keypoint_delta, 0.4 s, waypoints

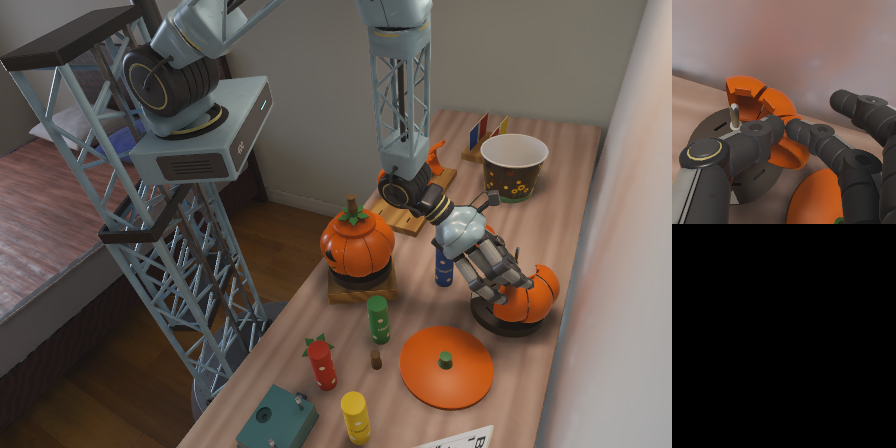R 259 653 579, 69 63 -37, -33 -19 -93, 0, tips 0 -11 176, 30 51 178, 0 11 176, -30 50 178. Base. Camera 818, -9 64 77, 99 14 0

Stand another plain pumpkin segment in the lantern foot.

R501506504499500497499500497t500508497i500501501m500487494r500500500 B500500500
